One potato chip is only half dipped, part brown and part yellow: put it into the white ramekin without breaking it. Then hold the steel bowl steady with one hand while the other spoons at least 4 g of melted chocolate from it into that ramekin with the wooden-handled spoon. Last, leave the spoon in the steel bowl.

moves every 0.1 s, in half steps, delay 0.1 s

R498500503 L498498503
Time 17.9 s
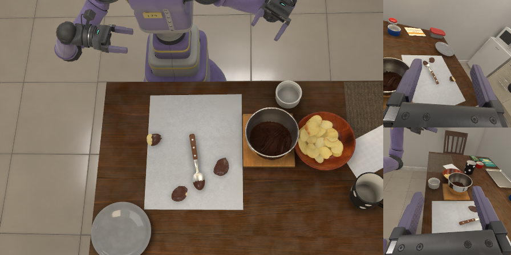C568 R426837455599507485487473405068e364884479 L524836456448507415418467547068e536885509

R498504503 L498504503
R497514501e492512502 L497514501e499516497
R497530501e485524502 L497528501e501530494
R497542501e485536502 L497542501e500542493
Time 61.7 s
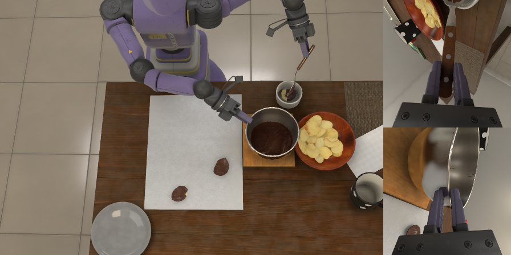C568 R513908416578543455537410479010e425893460 L562894468526568431530562573017e532893544

L497494501
hold
L499494502
L499494502
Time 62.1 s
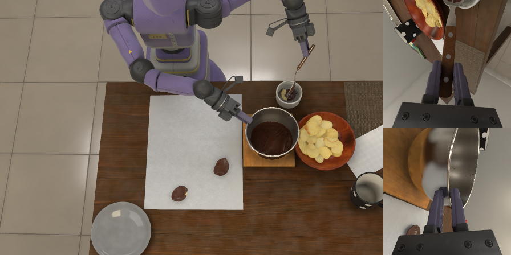C568 R513908416578543455537410479010e425893460 L562894468526568431530562573017e532892544

L499494502
L499494502
hold
hold
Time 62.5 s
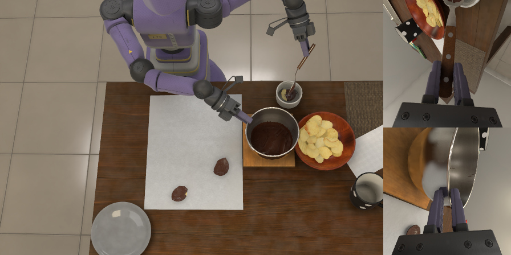C568 R513908416578543455537410479010e425893460 L562892468526568431530562572017e532892544

hold
hold
hold
hold
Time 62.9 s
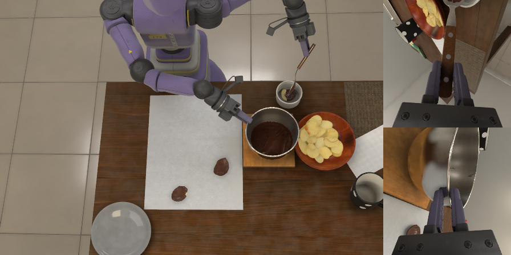C568 R513908416578543455537410479010e425893460 L562892468526568431530562572017e532892544

hold
hold
hold
hold
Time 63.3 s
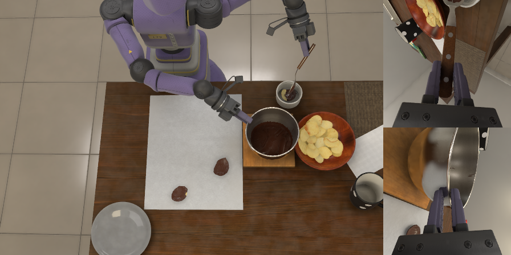C568 R513908416578543455537410479010e425893460 L562893468526568431530562573017e532892544

hold
hold
hold
hold
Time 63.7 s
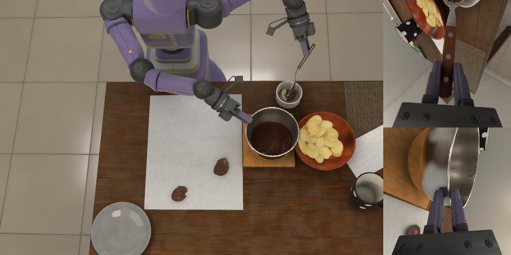C568 R513908416578543455537410479010e425893460 L562893468526568431530562573017e532892544

hold
hold
hold
hold
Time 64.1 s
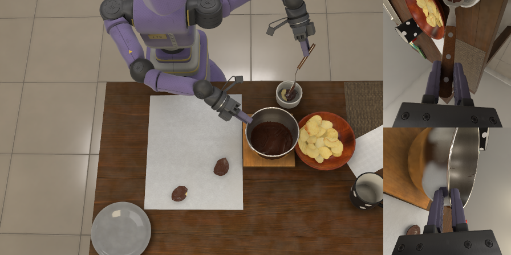C568 R513908416578543455537410479010e425893460 L562893468526568431530562573017e532892544

hold
hold
hold
hold
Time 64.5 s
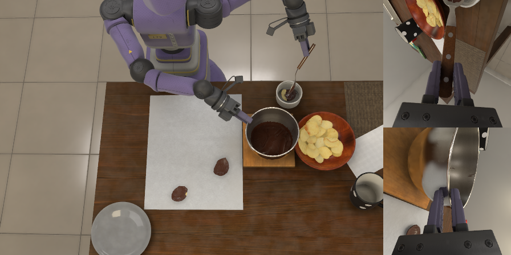C568 R513908416578543455537410479010e425893460 L562893468526568431530562573017e532892544

hold
hold
hold
hold
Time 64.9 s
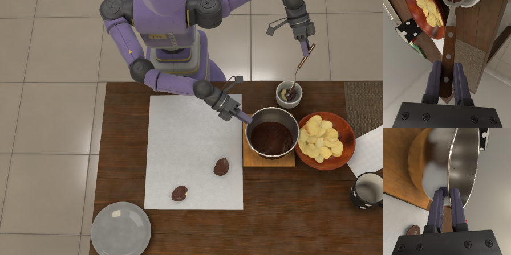C568 R513908416578543455537410479010e425893460 L562893468526568431530562573017e532892544

hold
hold
hold
hold
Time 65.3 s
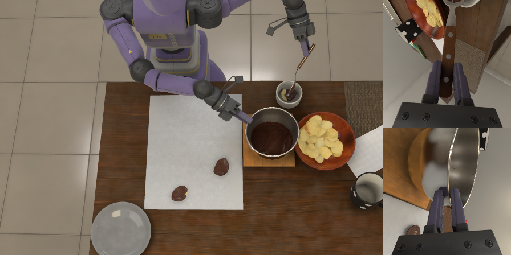C568 R513908416578543455537410479010e425893460 L562893468526568431530562573017e532892544

hold
hold
hold
hold
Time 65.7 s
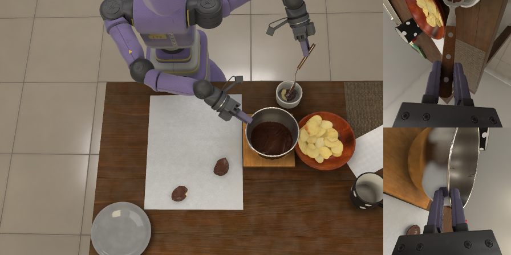C568 R513908416578543455537410479010e425893460 L562893468526568431530562573017e532892544

hold
hold
hold
hold
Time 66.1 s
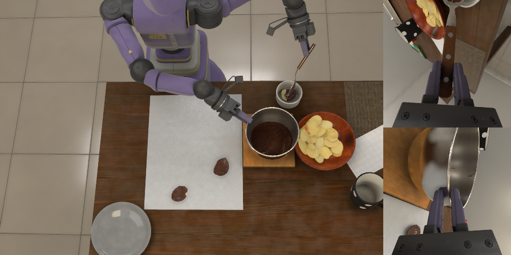C568 R513908416578543455537410479010e425893460 L562893468526568431530562573017e532892544

hold
hold
L500498504500496504500
L503500511498492511500
